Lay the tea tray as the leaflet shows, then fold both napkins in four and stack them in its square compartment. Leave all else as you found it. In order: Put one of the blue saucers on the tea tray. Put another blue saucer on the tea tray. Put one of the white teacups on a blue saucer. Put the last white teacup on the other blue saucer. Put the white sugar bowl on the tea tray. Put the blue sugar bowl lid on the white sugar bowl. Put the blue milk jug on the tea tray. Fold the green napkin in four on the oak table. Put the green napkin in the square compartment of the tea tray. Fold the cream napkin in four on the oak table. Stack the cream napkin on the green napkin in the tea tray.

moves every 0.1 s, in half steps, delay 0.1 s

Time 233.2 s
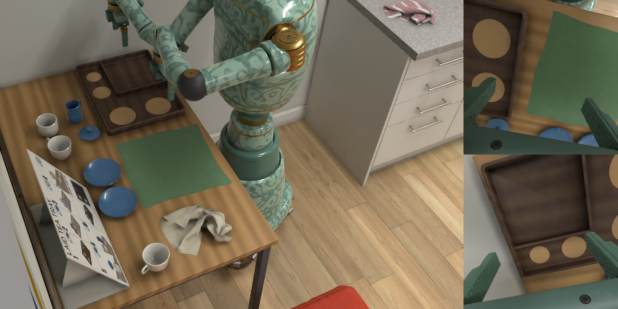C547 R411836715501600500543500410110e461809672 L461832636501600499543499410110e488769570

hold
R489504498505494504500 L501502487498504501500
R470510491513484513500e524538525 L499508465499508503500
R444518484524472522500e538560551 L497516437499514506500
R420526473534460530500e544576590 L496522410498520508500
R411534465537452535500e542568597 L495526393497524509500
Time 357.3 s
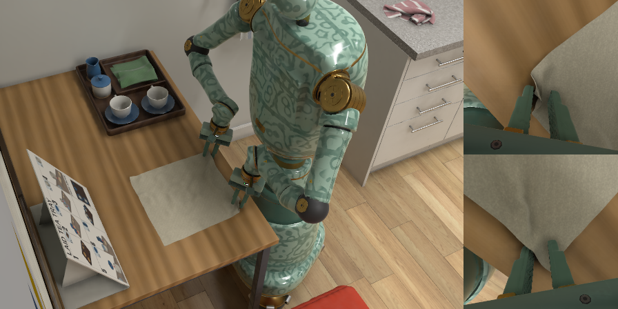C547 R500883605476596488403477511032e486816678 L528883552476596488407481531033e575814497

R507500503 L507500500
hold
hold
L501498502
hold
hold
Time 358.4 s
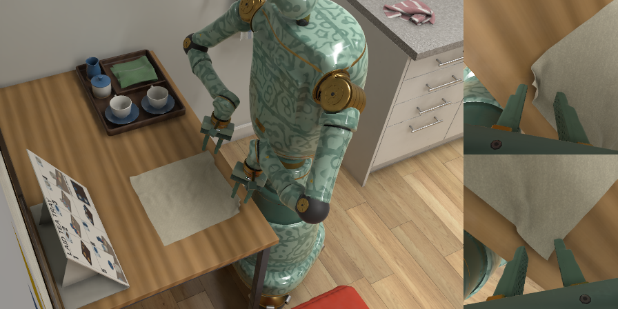C547 R502875606477597488403479512035e485814679 L530875552477597488407481531035e575811495

R469442470501520497500 L476438459507466496500
R448442453499532496500 L460446435513450494500
R432440439501542494500 L447452418517436494500
R431444442501548494500 L443458413517430494500
R436452453500552493500 L447460418516434495500
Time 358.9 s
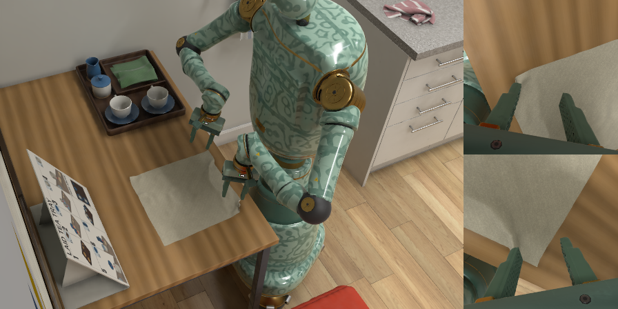C547 R491859596478597494408482535050e478810668 L521859539485598490401484493050e574802488

R445466471497558492500e479474464 L457466437513448498500
R455478486497564492500e485480481 L471474459508464502500
R462488501495568492500e487484494 L486484478503482501500
R465496508495572492500e490486507
R467500512495572492500e493488512 L500500500500500500500
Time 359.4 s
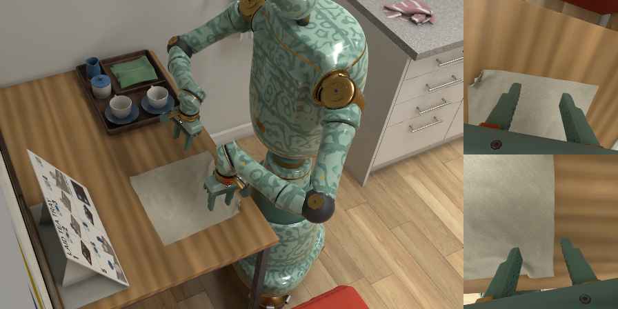C547 R476850589485599502441490580050e472804659 L511851524491599495413489451050e574794483

R469498511494572494500e494490513
R469498511492574495500
R469500508491572497500
R468500509489572498500
R469500511489572498500
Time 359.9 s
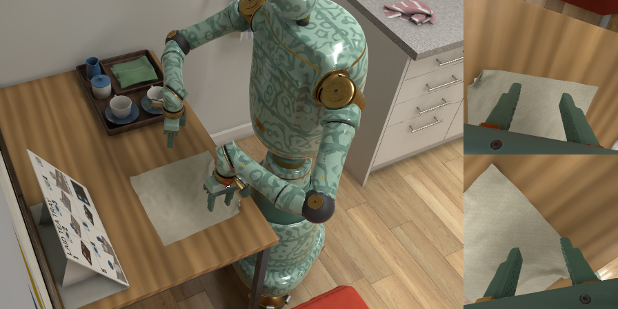C547 R467850592494600502507498600050e470801663 L511852524491599495413490451050e574794483

R478500517490572499500
R489500524491572501500
R507502536491570501500e511504546
R521504544492564503500
R522504538492550503500
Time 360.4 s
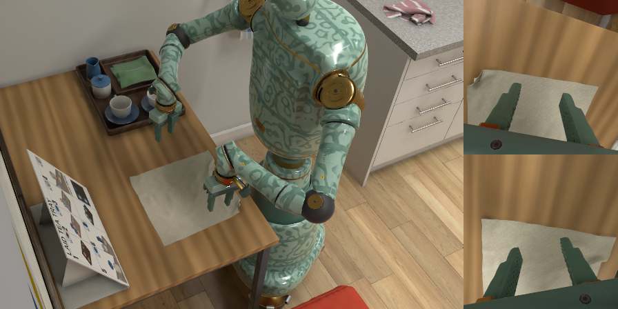C547 R463851598494600497569507572050e471800672 L511852524491599495413490451050e574794483

R516502525494536502500
R509500513498518501500
hold
hold
hold
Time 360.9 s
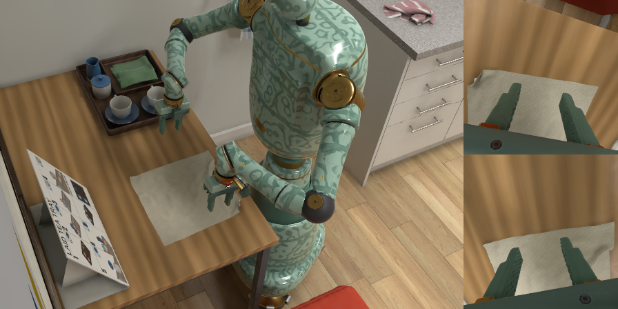C547 R466851604491599495587511549050e473800679 L511852524491599495413490451050e574794483

R502520492501500497500 L494518506502500499500
R504542481502500496500 L487542513502500496500
R505562471504500495500 L479566519503500493500
R506578465505500492500 L474578522505500492500
R507586462503500491500 L473586525505500492500
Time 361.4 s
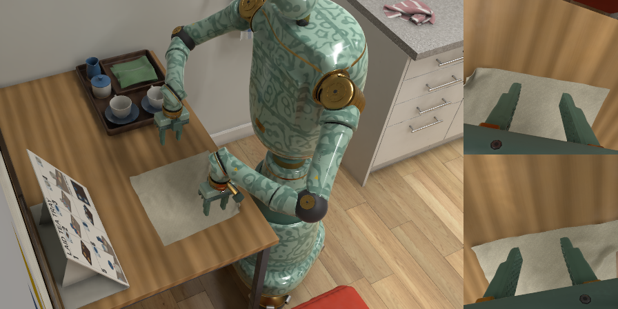C547 R467862599495600497587506549050e475804674 L508863527495600497413494451050e570799487

R508582464505500492500 L475584524505500492500
R506570472502500496500 L481570519
R504558481 L487558513502500499500
R502542489500500500500 L493542507
R499528496 L498528504
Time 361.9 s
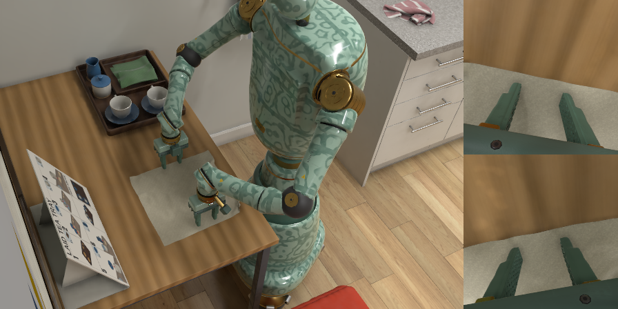C547 R469882591500600500587500549050e480813662 L502882532501600500413501451050e563809498

R502514499 L498514501
R502504499498500501491 L499504503500500500490
R498504501 L500504500
R498502504500500500490 L501504497500500500490
R499502503
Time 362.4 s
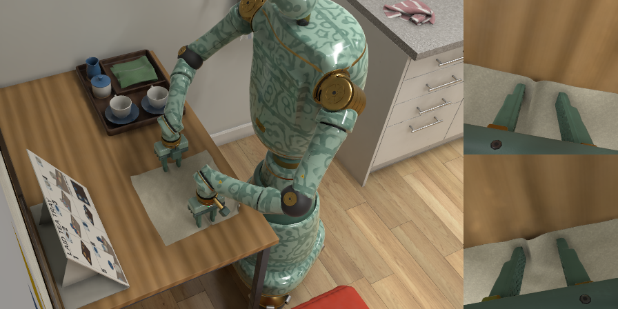C547 R469884591500600500587500549031e481814660 L502885532501600500413500451031e563810499

R500504500500500500490 L500504500501500502490
hold
R499502503500500500490 L502504499500498500490
hold
R500504500500500500494 L500504500500500500494
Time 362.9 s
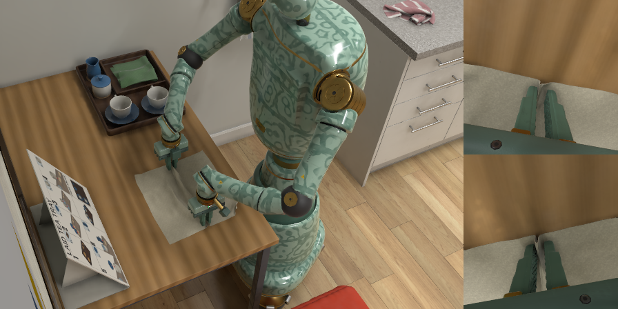C547 R469884591500600500587500549011e481814661 L502885532500600500413500450011e563810499

R500504500500500500494 L500504500500500500494
L502504499
hold
R500502500 L501504502
R500496500 L501498502
R501488502 L500490500
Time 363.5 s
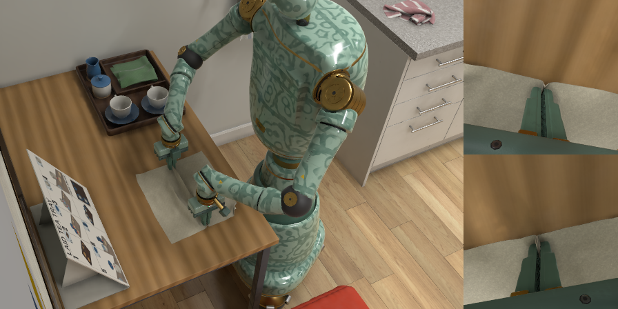C547 R469884591500600500587500549002e481814661 L502885532500600500413500450003e563810499

R501478502 L500480500
R500474500 L502474499
R500482500 L502480499
R500494500
hold
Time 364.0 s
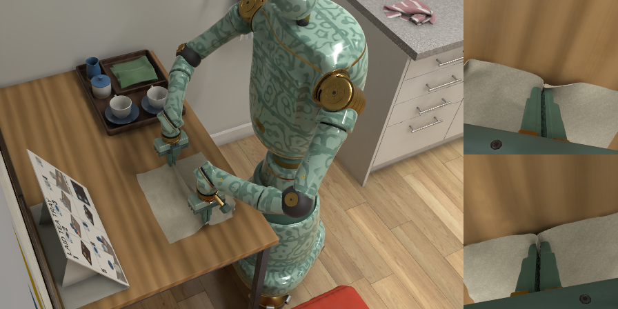C547 R469880591500600500587500549002e480813662 L502880532500600500413500450003e563809498

hold
hold
R491478494497500507500 L490478495495500508500
R479454490493500514500 L478452488491500515500
R467430483489500519500 L468430480487500520500
R458416475485500524500 L458416475485500524500
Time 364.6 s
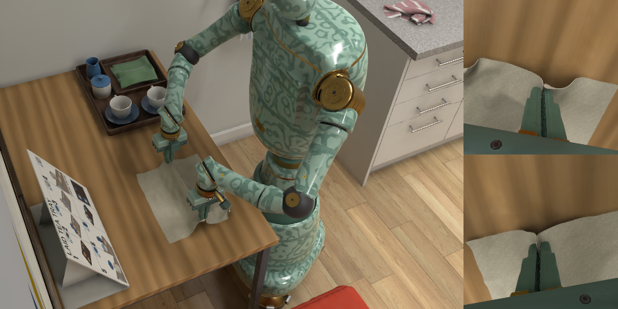C547 R465873589493600496587508549002e479811663 L498873530492600496414491451003e563807496

R444416469484500527500 L447414470486500526500
R437422465486500526500 L438420464486500526500
R433426463487500525500 L432424458485500524500
R433432463488500522500 L435432459486500523500
R448452472489500519500 L452452469490500518500
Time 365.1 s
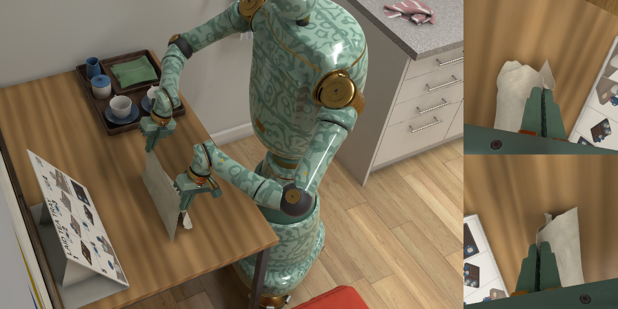C547 R449851580469594483581535546002e473804662 L482851520469593482419464454003e560799491

R472480487493500514500 L475478483493500512500
R507516507 L507516503
R537548524502500499500 L537548521500500500500
R554560532502500496500 L553558530502500496500
R560556533502500496500 L560556533501500494500
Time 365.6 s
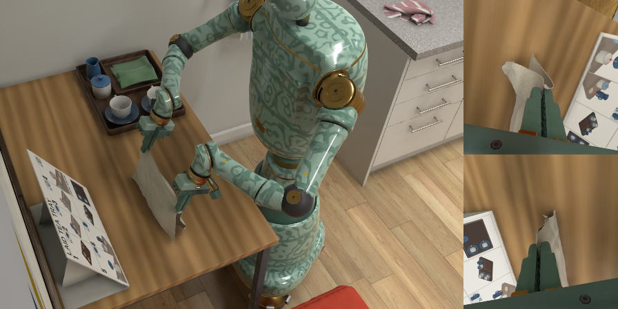C547 R449853580463591479579542545002e473805663 L482853520463591479421458455003e561800491

R562552536504500495500 L563554535501500494500
R562550536503500493500 L563552535504500495500
R564550537503500493500 L563552535503500493500
R564550537504500495500 L563548535501500494500
R562546536504500495500 L561546535502500496500
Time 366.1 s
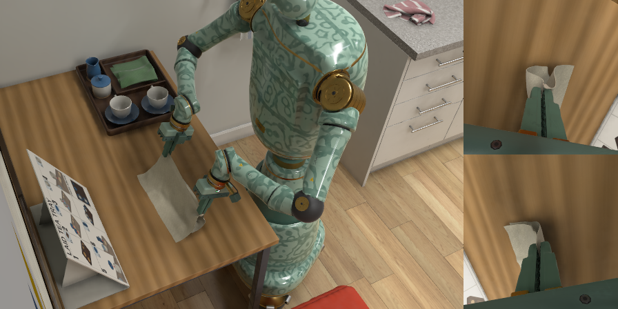C547 R466868589468593481581537546002e480812672 L499868530468593482419463454003e570807493

R555540533502500496500 L557542532502500496500
R549534528 L551536527
R544528524502500499500 L544528524
R540524524 L541526523
R540524524 L539524523
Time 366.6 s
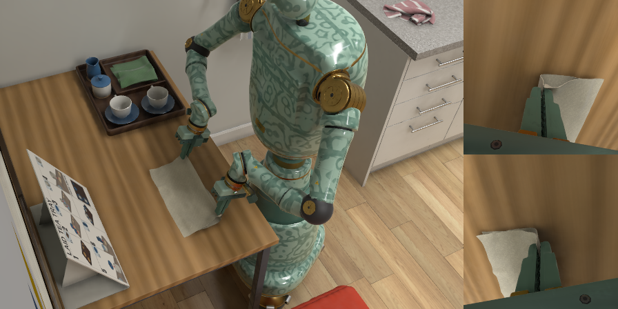C547 R480878597470594483582534546002e487816678 L513878538470594483418465454003e578813495

R536522522 L537522521
R531518518500500500533 L533518517502500499533
R519510511 L518510510
L505500504
hold
